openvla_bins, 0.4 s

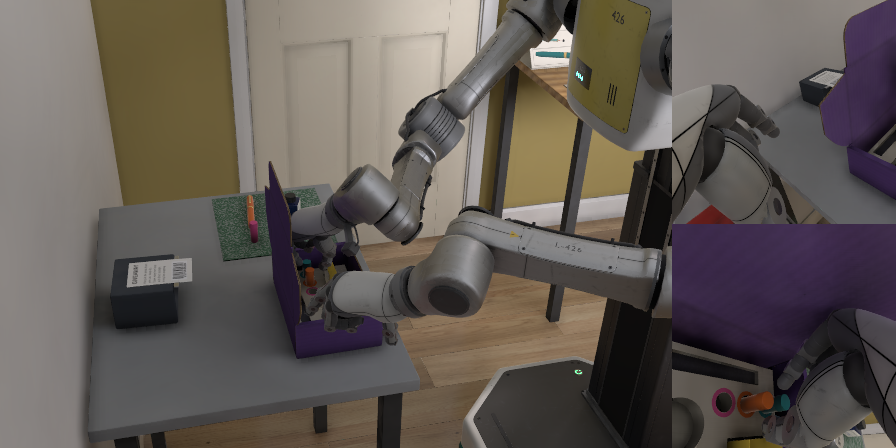R -47 70 1481, 5 63 77, -96 -19 22, 17, tips 15 27 134, 17 74 136, 7 47 80, -11 44 71. L 22 139 1151, -11 57 82, 96 27 -6, 74, tips 9 10 133, 16 -112 134, 7 -47 80, -11 -43 72. Base. Camera 898, 0 -86 -52

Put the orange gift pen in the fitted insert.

124 85 161 129 103 128 50 128 128 128 128 128 128 128 128 128 128 128 128 128 128 128 128 128 128 180 128 128 128 128 128 128 128 128 128 128 128 128 128 128 128
